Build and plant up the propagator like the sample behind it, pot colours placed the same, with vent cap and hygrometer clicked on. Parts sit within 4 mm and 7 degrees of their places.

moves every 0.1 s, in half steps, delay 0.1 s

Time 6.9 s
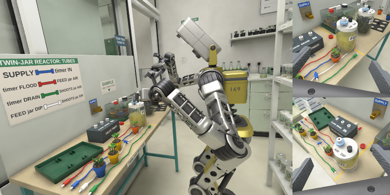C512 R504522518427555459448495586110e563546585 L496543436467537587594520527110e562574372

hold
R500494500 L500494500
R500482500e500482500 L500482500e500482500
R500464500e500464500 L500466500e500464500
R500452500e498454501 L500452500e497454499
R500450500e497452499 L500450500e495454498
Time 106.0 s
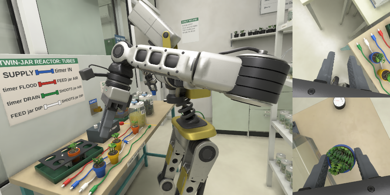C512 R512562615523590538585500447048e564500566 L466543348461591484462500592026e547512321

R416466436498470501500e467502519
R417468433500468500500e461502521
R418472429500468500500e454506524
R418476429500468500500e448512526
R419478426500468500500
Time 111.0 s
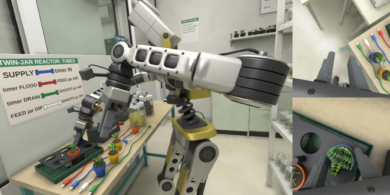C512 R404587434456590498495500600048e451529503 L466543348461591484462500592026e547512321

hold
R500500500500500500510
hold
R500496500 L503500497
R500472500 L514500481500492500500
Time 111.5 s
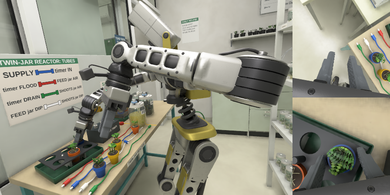C512 R404587434456590498495500600058e451529503 L466543348461591484462500592026e547512321

R503448501 L529498461500484500500
R515438500500494500500e494466511 L544496444500478500500
R530446500500486500500e495468519 L551498435500474500500
R553460497500476500500e497476529 L543498443500478500500
R572474496500470500500 L530498459500484500500
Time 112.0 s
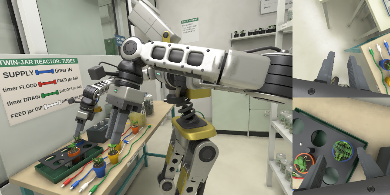C512 R409574434456590495488500599058e450523506 L476542335464591477446500584026e559512324

R579486491500464500500 L517498478
R576494485500462500500 L506500493
R575502477501462497500
R574508469501464497500
R571510463500464500500
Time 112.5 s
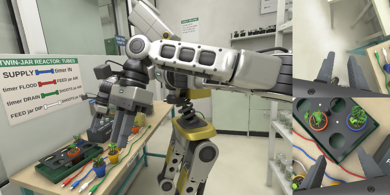C512 R429572430461590481456500590058e450521513 L479542331466591476442500581026e564513325

R568510460500462500500
R565508453499462498500
R562510446499464498500
R559510440500464500500
R555508440500464500500
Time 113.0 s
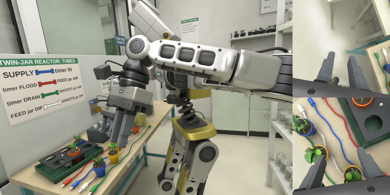C512 R447575417470590468428500569058e450523507 L479542332466591476442500582026e564513325

R543506447500470500500
R529506460500480500500
R513504479499490498500
R504500494
hold
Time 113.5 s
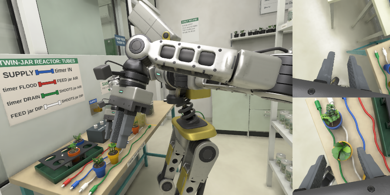C512 R456576407477590463415500553058e450525497 L479542331466591476442500582026e564513325

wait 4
L502500499
hold
hold
hold
R495520489501500502507
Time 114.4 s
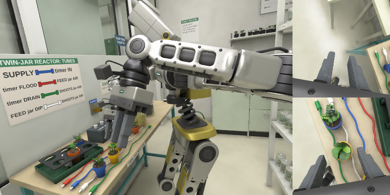C512 R456576407477590463416500554058e450525497 L479542331466591476442500582026e564513325

R491540480e505514481
R494554485e506524489
R496558495e507528495
R500550500
R502536499
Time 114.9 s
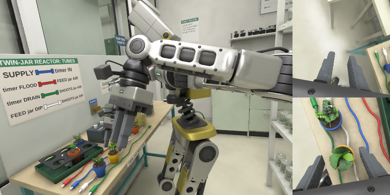C512 R454587404476590464416500554065e452530494 L479542331466591476442500582026e564513325

R502520499
hold
R500500500
hold
R500500500499500498497
hold
